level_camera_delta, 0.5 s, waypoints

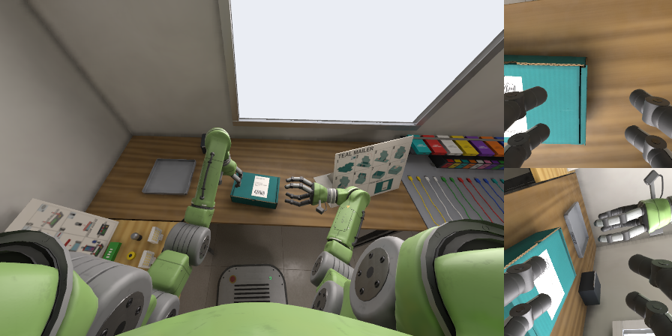R 155 639 328, -96 18 22, -12 -96 25, 70, tips 19 -43 147, 18 43 147, -18 42 147, -18 -42 147. L -107 645 385, 1 100 2, -98 1 18, 70, tips 18 43 146, 18 -43 147, -18 -43 147, -18 43 147. Base. Camera 833, 0 82 57, 100 0 0

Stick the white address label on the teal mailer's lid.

R500495504500500500501t500500500i500500500m500500500r500500500 L478489498499500501501t500500500i500500500m500500499r500501499 B500500500
